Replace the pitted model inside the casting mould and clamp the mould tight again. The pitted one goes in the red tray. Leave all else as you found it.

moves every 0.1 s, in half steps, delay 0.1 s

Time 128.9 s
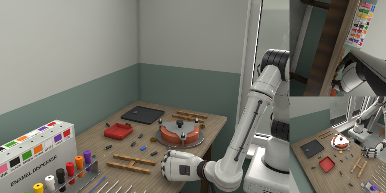C518 R527655492496537593400498496017t520538677i522590678m509562605r486557594l469555585e614549481

Rt501505500i500495500
Ri500495500
Rt502503499
R502500503t502508498i501491497m500500497r500500497l501500498
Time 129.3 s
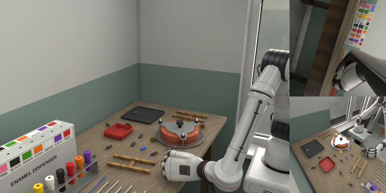C518 R527655492496537593400498496014t519540677i522589679m509562605r486557594l469555585e614549481

Rt503514496i502486495m500499495r500500496l501501496
Rt503515496i503485495r500500496
Rt503516496i503485495m500500495r500500496l501501496
Rm500500495r500500496l501501497
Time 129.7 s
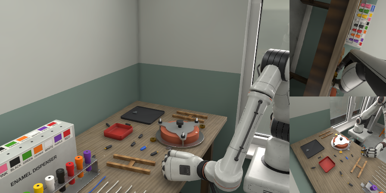C518 R527655492496537593400498496011t520542676i522587678m509562600r486557589l470556581e614549481

Rr500501496l501501497
Rm500500496r500501496l500501497
Rm500500496r500501496l500501497
hold
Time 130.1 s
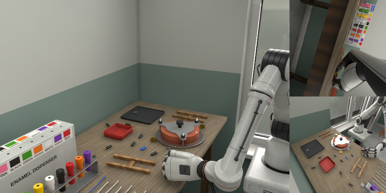C518 R527655492496537593400498496011t520542676i522587678m509562595r486558584l470558576e614549481

Rm500500496r500501496l500501497
hold
Rm500501497r499501497l500501497
hold
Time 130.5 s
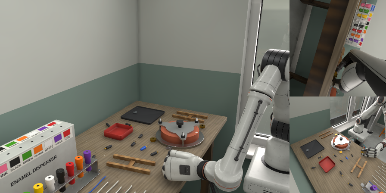C518 R527655492496537593400498496012t520542676i522587678m509563590r486559580l469559573e614549481

Rm500502498r499502499
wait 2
R501492502488500500500
R499484503477500500500
R499482503468500500500t502513497i502487496r500501499
